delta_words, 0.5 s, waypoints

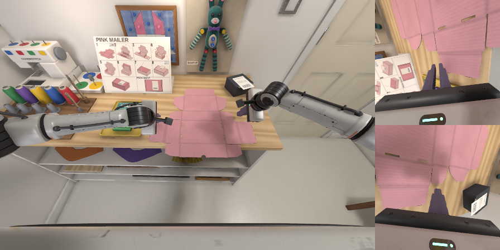R 264 505 465, -3 88 48, 2 -48 88, 0. L -146 506 435, 1 77 64, -2 64 -77, 11. Base. Head 0 52. Camera 551, 0 79 62, 100 0 0

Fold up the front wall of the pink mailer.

R left 119 down 4 away 20 tipnear 14 ccw 4 tipleft 10 open 1 L left 3 down 4 near 125 tipaway 30 cw 2 tipright 2 open 21 B500500500
